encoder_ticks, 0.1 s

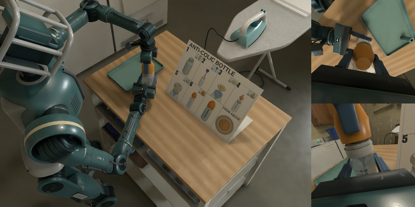R joints 27 1 -60 75 -2 2 -154, 490 201 95, 55 84 0, 84 -55 0, 60. L joints 89 42 -89 96 89 -91 -155, 484 192 178, -1 1 -100, 48 88 0, 58. Torso joints 435. Base. Camera 189 -755 1185, 20 57 -80, 94 -34 0
2361,2058,1367,2897,2023,2065,300,60,3057,2526,1037,3142,3064,1013,289,58,435,0,0,2048

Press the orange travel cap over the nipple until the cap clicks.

2360,2058,1368,2897,2023,2067,300,50,3057,2527,1037,3143,3064,1013,289,50,435,0,0,2048
